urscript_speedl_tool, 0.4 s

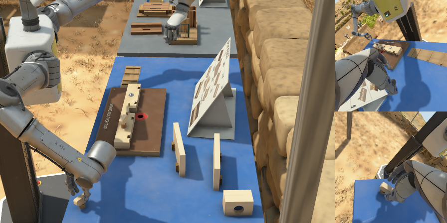R -303 1083 1180, -1 100 0, -76 -1 65, 36, tips 14 24 135, 25 76 136, 7 77 135, -11 43 71. L 12 949 2091, 0 100 0, 55 0 84, 19, tips 16 -25 122, 17 -76 124, 7 -47 80, -11 -44 71. Camera 1923, -1 54 84, 100 1 0

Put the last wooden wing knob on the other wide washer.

speedl(in_tool([-0.005, -0.002, 0.037, 0.00, 0.00, 0.00]), a=5) # right
rq_move(175) # right
set_thumb([-0.001, 0.003, 0.000]) # right
set_index([0.002, -0.002, 0.000]) # right
set_middle([0.000, -0.002, 0.000]) # right
set_ring([0.000, 0.000, 0.002]) # right
speedl(in_tool([0.000, 0.000, 0.000, 0.00, 0.00, 0.00]), a=5) # left
rq_move(207) # left
set_thumb([0.000, 0.000, 0.000]) # left
set_index([0.000, 0.000, 0.000]) # left
set_middle([0.000, 0.000, 0.000]) # left
set_ring([0.000, 0.000, 0.000]) # left
